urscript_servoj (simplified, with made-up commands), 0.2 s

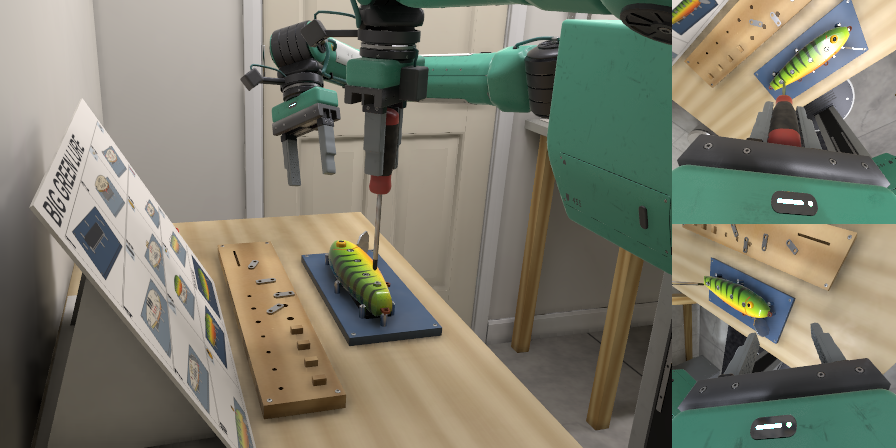R joints 75 64 -64 116 -73 81 -159, 513 -240 112, 0 49 -87, 50 -75 -43, 70. L joints 116 22 -96 107 113 -87 37, 487 9 193, 0 0 -100, -72 -69 0, 29. Torso joints 570. Base. Camera 747 725 387, -26 -90 -34, -96 27 3
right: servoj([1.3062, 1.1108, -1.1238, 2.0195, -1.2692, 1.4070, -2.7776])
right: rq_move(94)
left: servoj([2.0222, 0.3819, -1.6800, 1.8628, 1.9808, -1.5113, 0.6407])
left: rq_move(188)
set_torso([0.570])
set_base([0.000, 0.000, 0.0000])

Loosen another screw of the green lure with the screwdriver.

left: servoj([1.9711, 0.3721, -1.6220, 1.8528, 1.9456, -1.5572, 0.1574])
left: rq_move(212)
set_base([0.000, 0.000, 0.0002])
